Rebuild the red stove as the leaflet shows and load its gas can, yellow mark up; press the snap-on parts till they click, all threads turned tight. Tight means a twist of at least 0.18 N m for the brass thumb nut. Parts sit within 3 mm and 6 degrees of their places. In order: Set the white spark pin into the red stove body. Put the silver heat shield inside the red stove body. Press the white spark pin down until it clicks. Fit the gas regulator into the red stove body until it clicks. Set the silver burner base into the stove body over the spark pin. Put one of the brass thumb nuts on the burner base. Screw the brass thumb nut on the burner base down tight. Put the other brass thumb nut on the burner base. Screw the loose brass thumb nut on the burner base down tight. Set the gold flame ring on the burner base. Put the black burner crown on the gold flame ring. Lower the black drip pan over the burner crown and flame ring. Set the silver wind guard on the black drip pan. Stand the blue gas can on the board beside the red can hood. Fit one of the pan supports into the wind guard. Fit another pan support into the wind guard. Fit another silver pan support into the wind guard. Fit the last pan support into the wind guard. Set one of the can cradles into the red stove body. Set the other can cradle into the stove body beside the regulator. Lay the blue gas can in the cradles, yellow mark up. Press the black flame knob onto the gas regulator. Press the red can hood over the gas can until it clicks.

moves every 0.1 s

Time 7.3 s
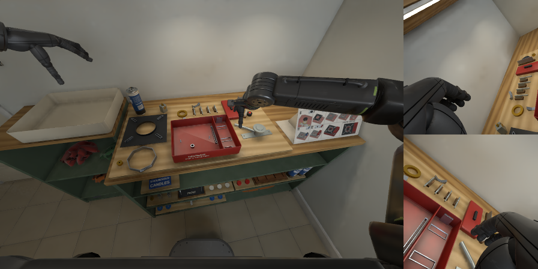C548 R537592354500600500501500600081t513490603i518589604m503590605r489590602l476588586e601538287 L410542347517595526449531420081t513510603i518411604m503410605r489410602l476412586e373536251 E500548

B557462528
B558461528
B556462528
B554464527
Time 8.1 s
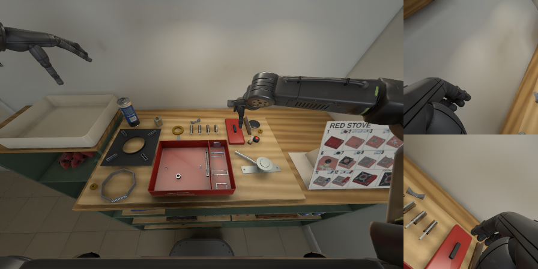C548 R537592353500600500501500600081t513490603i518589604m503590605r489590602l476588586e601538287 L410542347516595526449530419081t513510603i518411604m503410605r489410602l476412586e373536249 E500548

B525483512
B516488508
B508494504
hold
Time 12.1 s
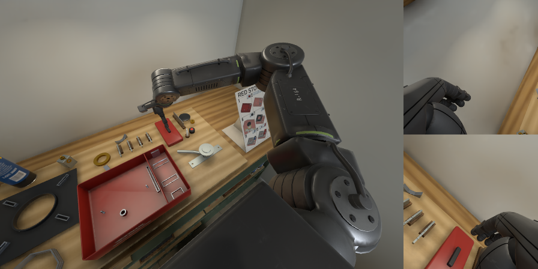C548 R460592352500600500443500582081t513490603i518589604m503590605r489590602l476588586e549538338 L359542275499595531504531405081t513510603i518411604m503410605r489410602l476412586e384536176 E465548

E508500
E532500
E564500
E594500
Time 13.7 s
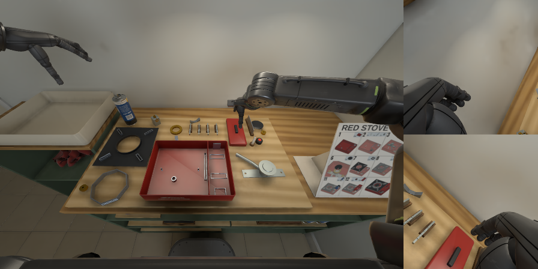C548 R537592353500600500501500600081t513490603i518589604m503590605r489590602l476588586e602538290 L410542347517595526449531419081t513510603i518411604m503410605r489410602l476412586e374536251 E500548

Ri501500500m501500500r500472498l501485506
Ri502500500m502500500r501448478l504459500
Rr502452460l506447479
Rr501472457l504461462
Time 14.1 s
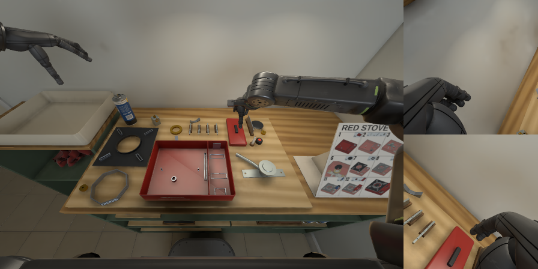C548 R537592353500600500501500600081t513490603i520589604m505590605r490536575l481539579e602538290 L410542347517595526449531419081t513510603i518411604m503410605r489410602l476412586e374536251 E500548

Rr501492475l502484465
Rl500498483
Rr500500498l500500494
R505502499500499500500t500505501i500492501m500495500r500500496l501500497
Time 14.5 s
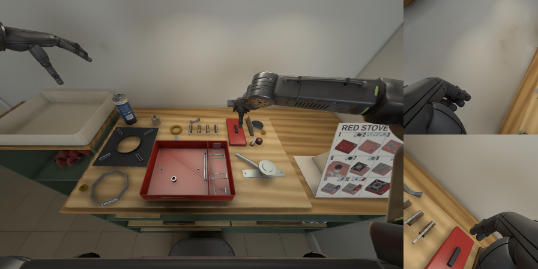C548 R537592353500600500501500600081t513489603i520589604m505590605r492533559l482532553e602538290 L410542347517595526449531419081t513510603i518411604m503410605r489410602l476412586e374536251 E500548

R513509500500497500500t500510501i500487501m500489500
R525518500500493500500t500511501i500486501m500488500
R537526501501490500500t500513500i500489500m500488500l500500499
R546532501501488500500t500512500i500489500m500488500
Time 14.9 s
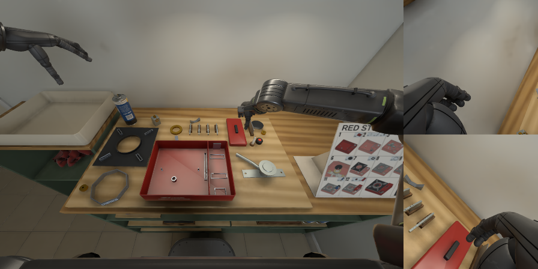C548 R546598354500600500492500600059t513503604i520573606m505576605r492533555l482533550e607542286 L410542347517595526449531419081t513510603i518411604m503410605r489410602l476412586e375536251 E500548

R550536502501487500500t500512500i500489500m500488500
R548536502501487500500t500513500i500489500m500488500e521517477
R542534502501489500500t500512500i500495500m500489500
R531531500500492500500t500505500i500494500m500495500
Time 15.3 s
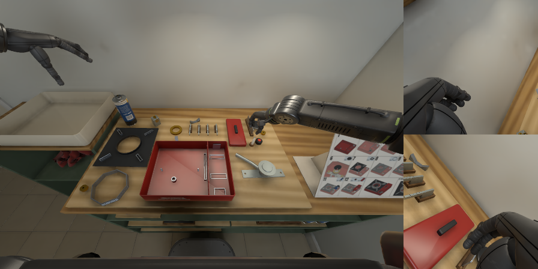C548 R561611355500600501478499597032t513517605i520562606m505561605r492533555l482533550e615549278 L410542347516595526449531419081t513510603i518411604m503410605r489410602l476412586e374537251 E500548

R519529499500495500500t500503500i500497500m500496500
R509522499t500501499
R503513499t501514497i499493498m500492498r500501499l500500499
Rt500501500i500499500m500499500r500501500l501500500
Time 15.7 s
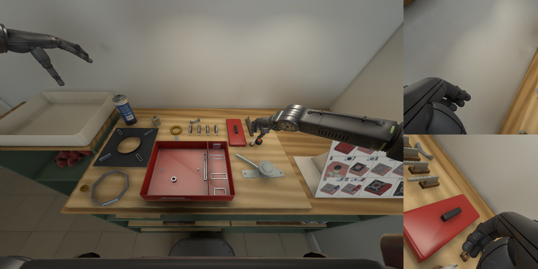C548 R564619355500600500474500597020t513524603i519556605m505556605r492534555l482533549e616552276 L410543347516595526449531419081t513510603i518411604m503410605r489410602l476412586e374537251 E500548

Rt501510498i500495499m500495498r500500499l500500499
Rt499495502i501503501m500503501r500500501l500500501
hold
Rt499494501
hold
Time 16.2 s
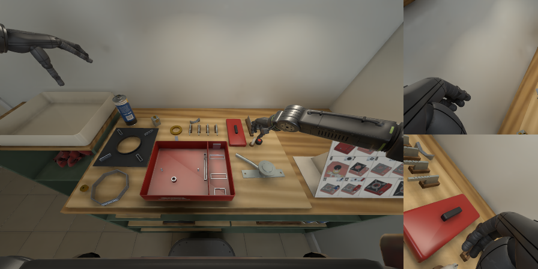C548 R564619355500600501475500597025t512521605i520558606m505558605r492534556l482533550e616552276 L410543347516595526449531419081t513510603i518411604m503410605r489410602l476412586e374537251 E500548

hold
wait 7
R500506499
R500514499
R500520499
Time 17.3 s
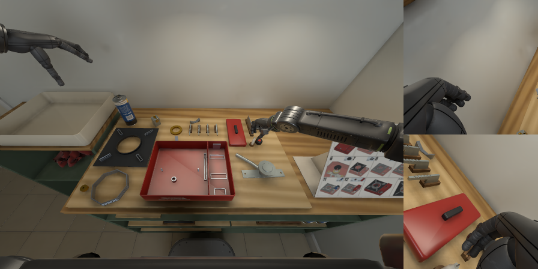C548 R564621355500600501475500597026t512520604i520558606m505558605r492534556l482533550e616553277 L410543347516595526449531419081t513510603i518411604m503410605r489410602l476412586e374537251 E500548

R500522498499501500500
R500521498
R500519498
R501513499
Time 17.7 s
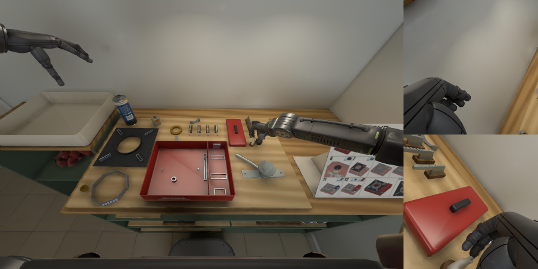C548 R564628354500600500475501597026t512520604i520558606m505558605r492534556l482533550e615556278 L410543347516595526449531419081t513510603i518411604m503410605r489410602l476412586e374537251 E500548

hold
hold
hold
hold
Rt500505500i500494500m500495500
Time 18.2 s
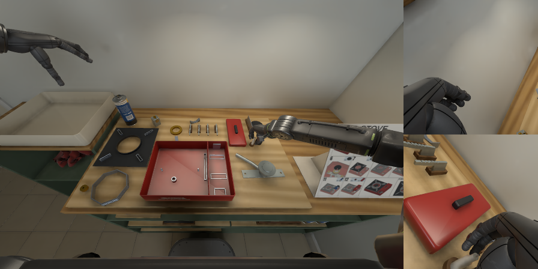C548 R564630355500600500475500597025t512520604i520558606m505558605r492534556l482533550e615557278 L410543347516595526449531419081t513510603i518411604m503410605r489410602l476412586e374537251 E500548

R500499499
Ri500494500m500495500
Rt500504500i500494500m500495500
Rt500503500i500494500m500495500
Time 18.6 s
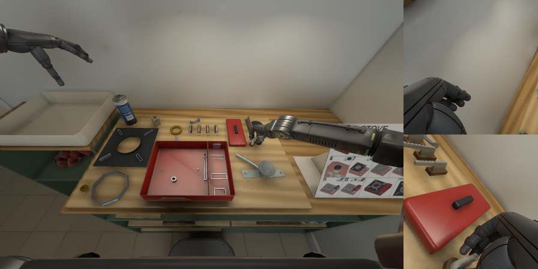C548 R564630355500600500475500597013t512526604i520551606m505552605r492534556l482533550e615557278 L410543347516595526449531419081t513510603i518411604m503410605r489410602l476412586e374537251 E500548

Rt500504500i500494500m500495500
Rt500504500i500493499m500494499
Rt500504500i500494499m500495500
Rt500499500i499498499m500495500
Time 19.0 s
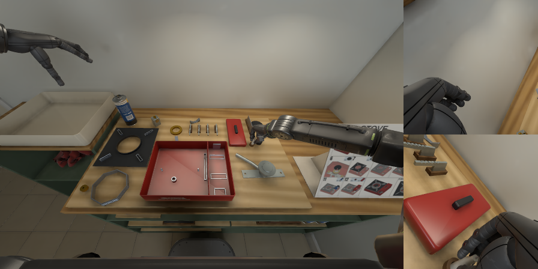C548 R564630355500600500475500597006t512527605i521545606m505547606r492534556l482533550e615557278 L410543347516595526449531419081t513510603i518411604m503410605r489410602l476412586e374537251 E500548

Rt501504499i499498499m500499499
Rt501509497i498497499m500498498r500500498l500500498
Rt501513496i499495499m500498498l501500498
Rt501510497r500500497
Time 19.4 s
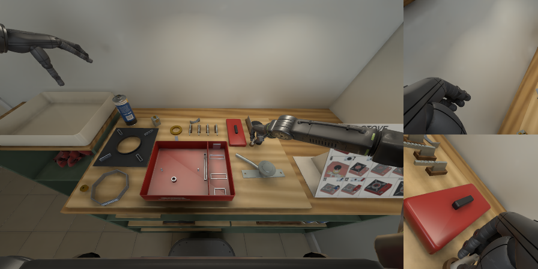C548 R564630355500600500475500597005t512529604i520545606m505547605r492534554l482533549e615557278 L410543347516595526449531419081t513510603i518411604m503410605r489410602l476412586e374537251 E500548

Ri499494498m500496498l501501498
Rr500500498l501500498
Rr500500498
Rt501509497r500500498l500500498
Rm499495498r500500498l500500498
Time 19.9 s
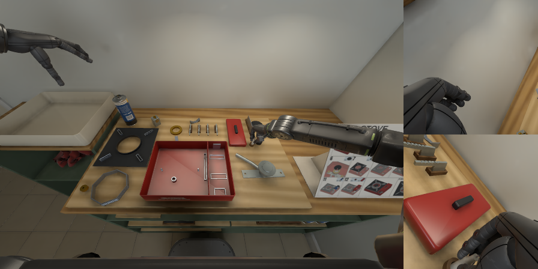C548 R564630355500600500475500597004t512529604i520545606m506547605r492534551l483533546e615557278 L410543347516595526449531419081t513510603i518411604m503410605r489410602l476412586e374537251 E500548

R500498499t501510497r500500498
R500490499r500500498l500500498
R499480498500499500500i498494498r500500498e502490498 Le501499501
R494473495500497500500t501511497r500501498l500501499e502487497
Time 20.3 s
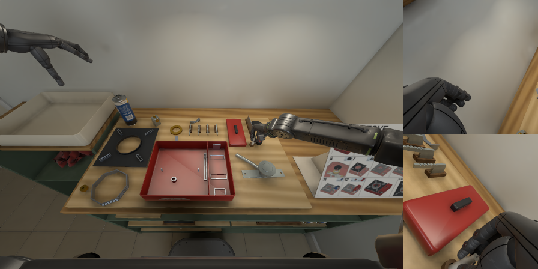C548 R564627354500600500475500597004t512529604i520545606m505546605r492534549l482533544e615556278 L410543347516595526449531419081t513510603i518411604m503410605r489410602l476412586e374536251 E500548

R486471491500493500500l500501499e501486498
R471471483500487500500e499487501
R458471477500481500500i498493497m500495497r499501499l500501499e497487503
R448472472500478501500e494488507
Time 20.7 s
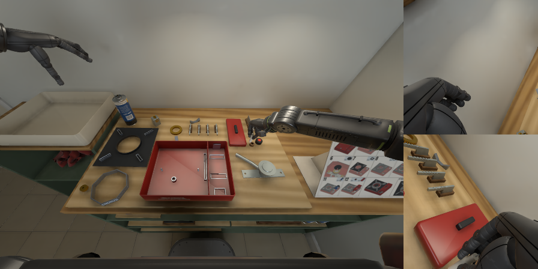C548 R556617350500600500463500593004t512529604i520545606m505546605r492535548l482534543e615551277 L410542347516595526449531419081t513510603i518411604m503410605r489410602l476412586e374536251 E500548

R445474470500476501500t502512496e490487511
R443477469500476501500r500501499e487488515
R442482468500475500500
R441487467499475500500
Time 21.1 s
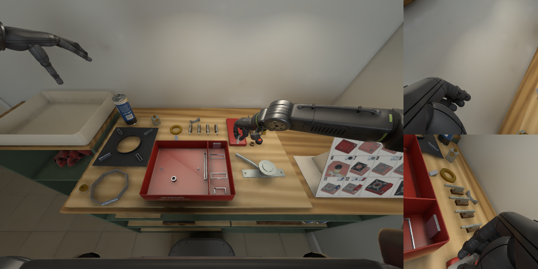C548 R537608340500600500438500579004t512529604i520545606m505547605r491536547l482535543e612546281 L410542347516595526449531419081t513510603i518411604m503410605r489410602l476412586e374536251 E500548

R440492467499475500500
R439496467499476501500
R439499467500476501500e466497530
R439501466500476501500e463496530
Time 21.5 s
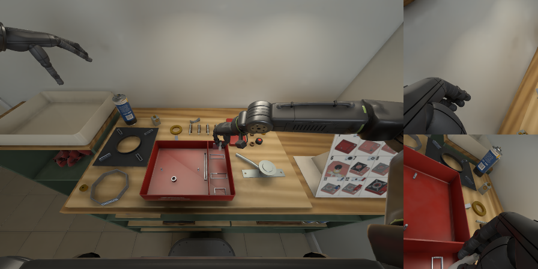C548 R516607329501600500418501558004t512529604i520545606m505547605r492536547l482535543e603545291 L410542347516595526449531419081t513510603i518411604m503410605r489410602l476412586e374536251 E500548

R439503466500475501500e459496530
R439505467499475501500
R440507467499476501500
R440510467500476501500
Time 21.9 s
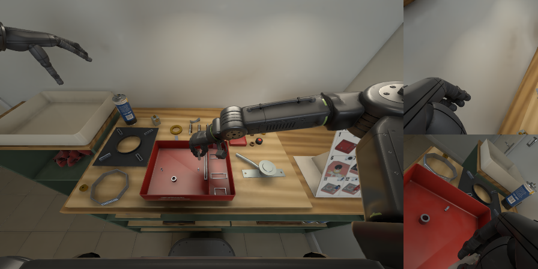C548 R495608318501600499405501532004t512529604i520545606m505547605r492536547l482535543e588544301 L410542347516595526449531419081t513510603i518411604m503410605r489410602l476412586e375536251 E500548

R441512467500476501500
R447515470500478501500
R456518475500482501500e453515514
R472523484500488501500e467515509
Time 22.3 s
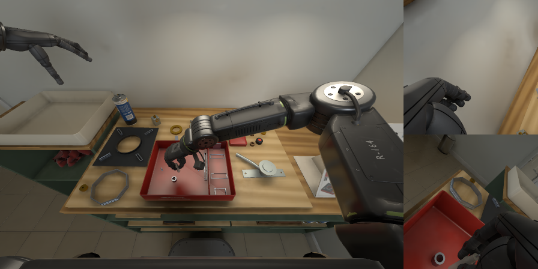C548 R476613308501600499400501506004t512529604i520545606m505547605r492536547l482535543e571548308 L410542347517595526449531419081t513510603i518411604m503410605r489410602l476412586e375536251 E500548

R486526492 Le500501502
R496520496
R501511498
hold
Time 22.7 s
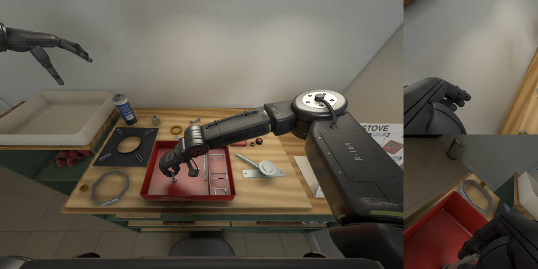C548 R472620306500600499400500500004t512529604i520545606m505547605r492536547l482535543e566553309 L410542347516595526449531419081t513510603i518411604m503410605r489410602l476412586e375536251 E500548

hold
hold
R501504499499500501500t501514495m500494497
R501508499498500502500t502519493i498490496m499491496
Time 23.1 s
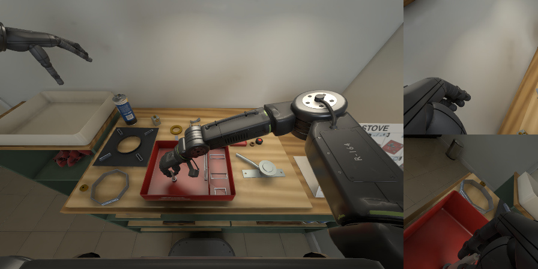C548 R472621307500600499400500501004t512529604i520545606m505547605r492536547l482535543e566553309 L410542347517595526449531419081t513510603i518411604m503410605r489410602l476412586e375536251 E500548

R501511499t502520492i498489495
R501511499m499490495e497505501
R501511499499500500500e496504501 Le500502502
R501511499t502516494i497493497
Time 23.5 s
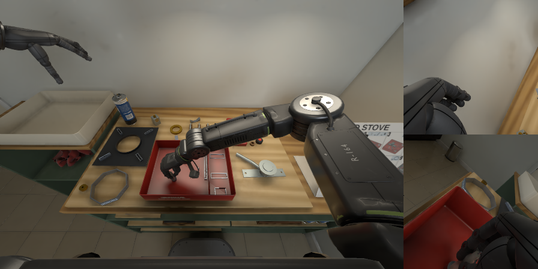C548 R472624307498600497400498501000t512532603i521542605m504547605r492536547l482535543e566555309 L410541347516595526449531419081t513510603i518411604m503410605r489410602l476412586e375536252 E500548

R501508499t503517493m500489494
Ri497493497m500488494
R502507499
Rt503516494
hold
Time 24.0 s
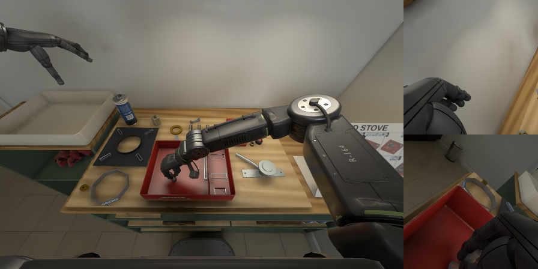C548 R472625307498600497400498501000t512533603i521542605m504547605r492536547l482535543e566556310 L410542347516595526449531419081t513510603i518411604m503410605r489410602l476412586e374537252 E500548

hold
R501502499
R501499499
R501495499
R501493499
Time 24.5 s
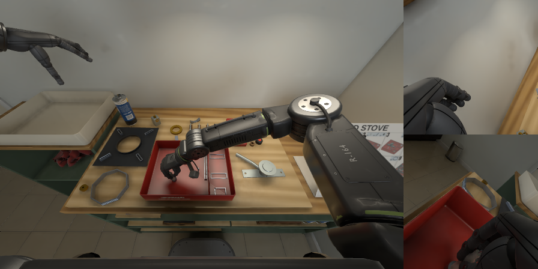C548 R472624307499600497400499501000t512533603i521543605m504548605r492536547l482535543e566556309 L410542347517595526449531419081t513510603i518411604m503410605r489410602l476412586e375537252 E500548

R500493498
Rt502509497i497494498m501490495
hold
hold
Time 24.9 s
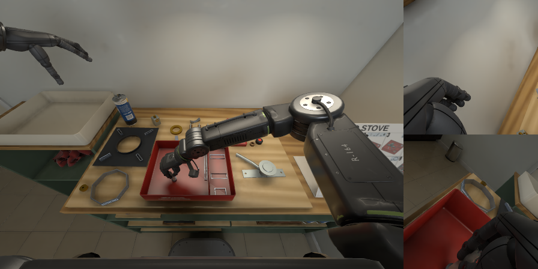C548 R472623306499600497400499501001t512532604i521543605m504548606r492536547l482535543e566555309 L410542347517595526449531419081t513510603i518411604m503410605r489410602l476412586e375537252 E500548

hold
R502500500499500503500t501511496
R502500501499501506500
R502503501499501506500
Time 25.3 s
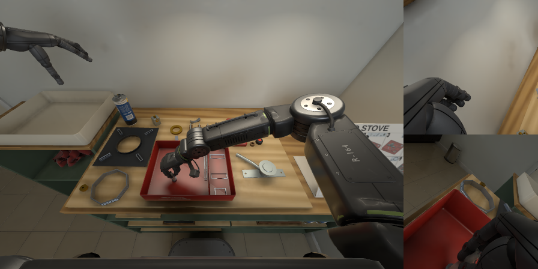C548 R472623307496600496400496501001t512531604i520543605m505548606r492536547l482535543e567556309 L410542347517595526449531419081t513510603i518411604m503410605r489410602l476412586e375537252 E500548

R501506500
R501507499t502512495m500489494
Rt503514494i498493497m500488493
Rt503516493i498492496
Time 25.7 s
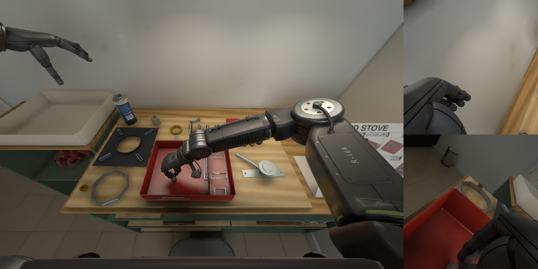C548 R472624307493600495400493501001t512531604i520543605m505548606r492536547l482535543e568558309 L410542347516595526449531419081t513510603i518411604m503410605r489410602l476412586e374537252 E500548

Rt503517494
Ri498493497
hold
R501503499
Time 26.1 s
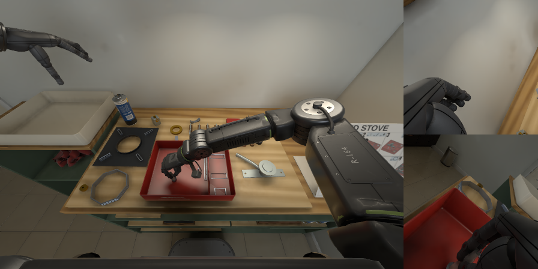C548 R472624307493600495400493502001t513532604i521542605m507549605r492536547l482535543e568558309 L410542347517595526449531419081t513510603i518411604m503410605r489410602l476412586e374537252 E500548

R501506499
R501509499
R501512499
R501513499
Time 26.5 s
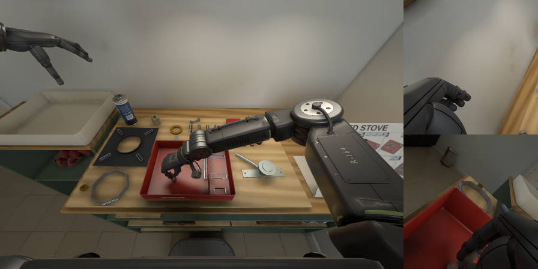C548 R471625307492600496400492501001t512532604i521542605m507549605r492536547l482535543e568559309 L410542347516595526449531420081t513510603i518411604m503410605r489410602l476412586e374537252 E500548

R501513500t503517493i497492496m497489495
hold
hold
hold
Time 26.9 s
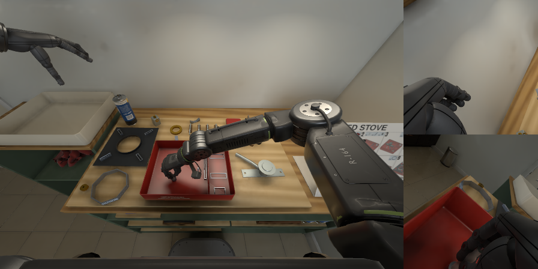C548 R471626308492600496400492501000t512533603i521542604m505548604r492536547l482535543e568559310 L410542348516595526449531419081t513510603i518411604m503410605r489410602l476412586e374537253 E500548

hold
R500512500t503520491i496491496m500487495
R501514499t505528484i495487493m500483491
R501514499t505529484i495486493
